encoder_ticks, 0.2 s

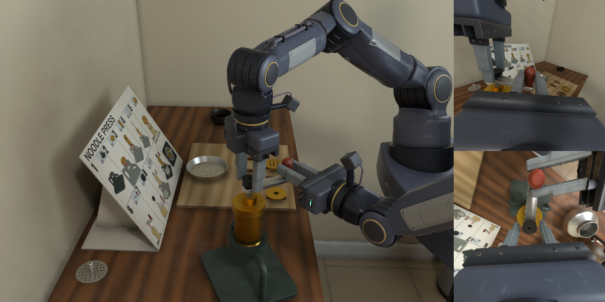R joints -22 63 29 48 -41 88 -161, 560 78 264, 0 0 -100, -45 89 0, 42. L joints 40 44 35 125 103 47 -1, 478 58 271, 55 -84 0, -84 -55 0, 21. Torso joints 588. Base. Camera 689 776 731, -11 -86 -50, -99 12 0
1799,2769,2377,2596,1577,3045,221,42,2499,2543,2441,3473,3221,2579,2036,21,588,0,0,2048

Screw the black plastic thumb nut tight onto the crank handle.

1799,2769,2377,2595,1578,3047,218,20,2500,2544,2441,3473,3222,2579,2035,16,588,0,0,2048
